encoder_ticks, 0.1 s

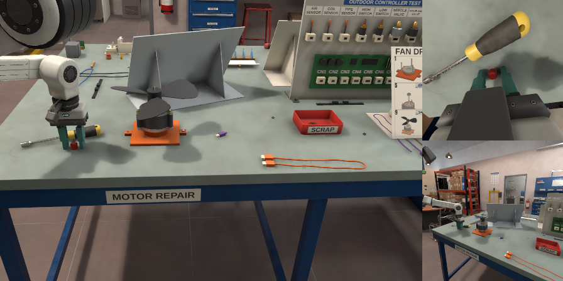R joints -84 68 109 98 -65 -75 -34, 684 186 895, 0 -1 -100, 21 -98 1, 36. Torso joints 566. Base. Camera -211 -298 1479, 86 8 -51, 11 -99 4
1097,2824,3294,3168,1308,1194,1664,36,566,0,0,2048

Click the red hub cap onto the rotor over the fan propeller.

1097,2824,3294,3168,1308,1194,1664,0,566,0,0,2048
